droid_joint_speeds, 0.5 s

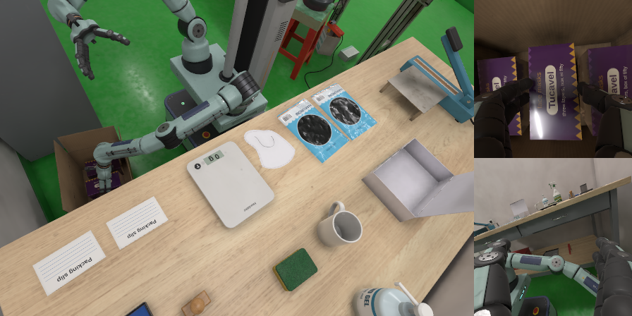R joints 2 25 -3 99 31 105 -43, 542 -44 842, -13 99 -7, 91 9 -40, 152, tips 0 -92 177, 15 90 178, -15 90 178. L joints 8 104 41 41 -108 55 108, 789 51 139, 29 1 -96, -24 -97 -8, 84, tips 0 55 177, 15 -47 178, -15 -55 178. Torso joints 97. Camera 708 782 1576, -40 -28 -87, -79 58 18

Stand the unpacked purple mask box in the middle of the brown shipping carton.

[0.00, 0.00, 0.00, 0.00, 0.00, 0.00, 0.00, 0.00, 0.000, 0.000, 0.000, 0.000, 0.000, 0.000, 0.000, 0.000, 0.000, 0.00, 0.00, 0.00, 0.00, 0.00, 0.00, 0.00, 0.51, 0.000, 0.000, 0.000, 0.000, -0.040, 0.000, 0.000, 0.000, 0.000, 0.000]
